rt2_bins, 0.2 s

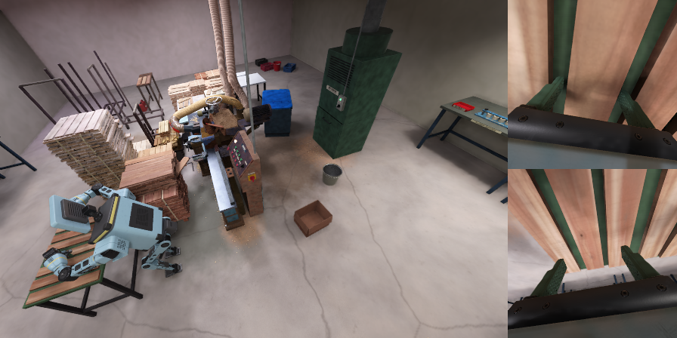R 612 -248 147, 42 2 -91, -5 100 0, 92. L 605 54 13, -1 0 -100, 0 100 0, 92. Base. Camera -886 1159 1660, -17 -68 -71, -95 31 -8

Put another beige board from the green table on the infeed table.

0 128 128 128 128 128 128 42 128 128 128 128 128 128 135 128 128 128
